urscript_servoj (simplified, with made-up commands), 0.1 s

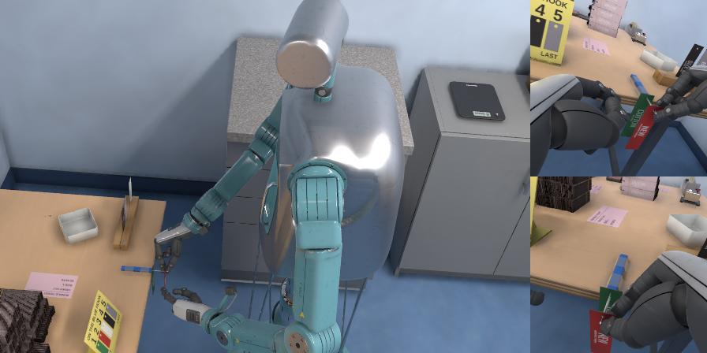R joints 17 19 -61 85 -13 -35 94, 398 2 753, 6 54 -84, 99 -11 0, 0, tips 15 40 124, 17 50 125, 6 45 63. L joints -5 28 -42 80 8 13 79, 326 82 753, 14 -87 -47, -99 -16 0, 0, tips 33 -78 95, 29 -109 122, 5 -40 64. Torso joints 389. Base. Camera 173 1179 2210, -2 -74 -68, -100 -5 7
right: servoj([0.2973, 0.3329, -1.0730, 1.4765, -0.2220, -0.6115, 1.6395])
right: rq_move(255)
right: set_thumb([0.015, 0.040, 0.124])
right: set_index([0.017, 0.050, 0.125])
right: set_middle([0.006, 0.045, 0.063])
left: servoj([-0.0896, 0.4921, -0.7409, 1.3997, 0.1445, 0.2294, 1.3866])
left: rq_move(255)
left: set_thumb([0.033, -0.078, 0.095])
left: set_index([0.029, -0.109, 0.122])
left: set_middle([0.005, -0.040, 0.064])
set_torso([0.389])
set_base([0.000, 0.000, 0.0000])

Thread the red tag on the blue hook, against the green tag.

right: servoj([0.3164, 0.3263, -1.0737, 1.4544, -0.2032, -0.6029, 1.6306])
right: set_thumb([0.016, 0.050, 0.121])
right: set_index([0.019, 0.040, 0.122])
left: set_middle([0.005, -0.039, 0.065])
